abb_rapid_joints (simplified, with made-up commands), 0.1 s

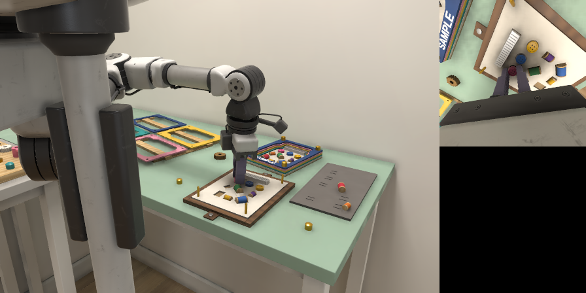R joints -21 100 81 131 82 96 -45, 514 -244 29, 12 6 -99, -90 -40 -13, 17. Torso joints 543. Base. Camera -205 -377 371, 91 23 -35, 25 -97 1
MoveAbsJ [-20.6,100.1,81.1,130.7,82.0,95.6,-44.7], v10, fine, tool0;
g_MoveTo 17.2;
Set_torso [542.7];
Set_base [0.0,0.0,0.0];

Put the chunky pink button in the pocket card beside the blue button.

MoveAbsJ [-20.7,99.6,81.1,130.5,81.8,95.2,-44.5], v20, fine, tool0;
g_MoveTo 9.4;
Set_base [-0.1,0.1,0.0];
